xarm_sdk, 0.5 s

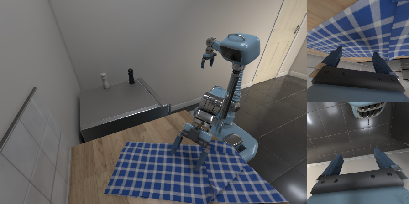R 424 -202 931, 0 0 -100, 0 100 0, 94. L -333 586 944, -26 62 -74, -92 -40 -1, 91. Camera -575 806 1405, 77 -33 -55, -41 -91 -4
right.set_servo_cartesian([423.7, -202.4, 931.2, 180.0, -0.1, 179.9])
right.set_gripper_position(850)
left.set_servo_cartesian([-332.7, 585.7, 944.3, -179.5, 42.2, -66.3])
left.set_gripper_position(822)

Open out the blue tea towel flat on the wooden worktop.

right.set_servo_cartesian([424.1, -202.7, 930.9, 180.0, -0.1, 179.9])
left.set_servo_cartesian([-337.0, 584.9, 926.4, -179.9, 42.1, -66.7])
left.set_gripper_position(795)
